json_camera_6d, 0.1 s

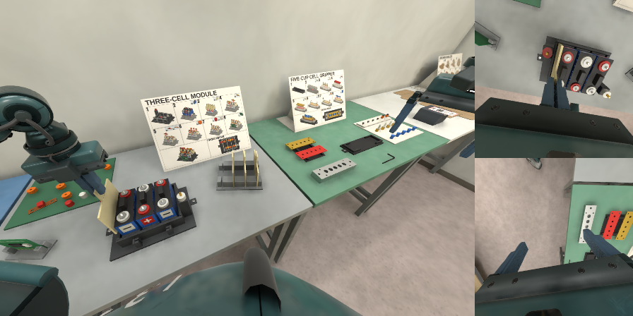R 427 -45 355, 1 76 65, -63 -51 59, 110. L -347 78 392, 0 76 65, 91 -27 31, 3. Base. Camera 497, 0 -75 -66
{"right": {"position": [0.427, -0.045, 0.355], "rotation": [-0.780, 0.412, -0.471, -0.625, -0.507, 0.594], "gripper": 0.110}, "left": {"position": [-0.347, 0.078, 0.392], "rotation": [-0.414, -0.594, 0.690, 0.910, -0.273, 0.311], "gripper": 0.003}, "base": [0.000, 0.000, 0.000]}

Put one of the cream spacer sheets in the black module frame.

{"right": {"position": [0.427, -0.045, 0.354], "rotation": [-0.780, 0.412, -0.471, -0.625, -0.507, 0.594], "gripper": 0.110}, "left": {"position": [-0.347, 0.095, 0.406], "rotation": [-0.414, -0.594, 0.690, 0.910, -0.274, 0.311], "gripper": 0.000}, "base": [0.000, 0.000, 0.000]}
